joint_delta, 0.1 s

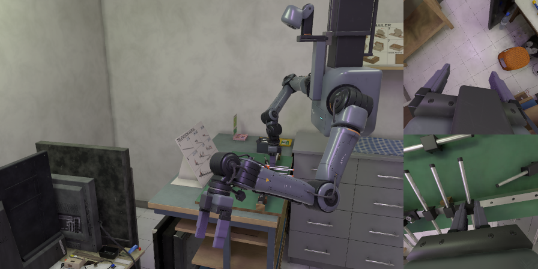R joints 75 84 -120 132 -55 -29 -37, 219 -366 70, 0 0 -100, -25 -97 0, 19. L joints 21 29 17 90 9 -99 -2, 524 622 243, 21 42 -88, 53 -81 -26, 94. Torso joints 532. Base. Camera 473 1400 769, 8 -96 -28, -100 -8 -2

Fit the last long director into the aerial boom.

R500500500500499500501515 B500500500
